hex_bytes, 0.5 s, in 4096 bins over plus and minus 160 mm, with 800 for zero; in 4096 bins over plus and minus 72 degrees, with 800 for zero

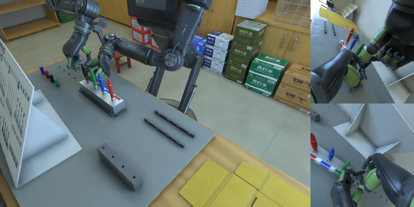R -297 420 693, 3 100 4, -66 5 -75, 11, tips 17 27 107, 18 64 108, 7 43 68, -10 40 59, -22 41 54. L -298 463 689, -74 39 -55, -60 0 80, 0, tips 19 -36 105, 19 -56 108, 6 -45 62, -10 -43 55, -22 -42 51. Base. Camera 1361, -2 66 75, 100 3 0

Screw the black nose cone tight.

80780980B8027FC3FCED28018178048017EE7FD8008098338047FC81F8067F1835800803800800800800FFF800800800800800800800800800800800800800800800800800800
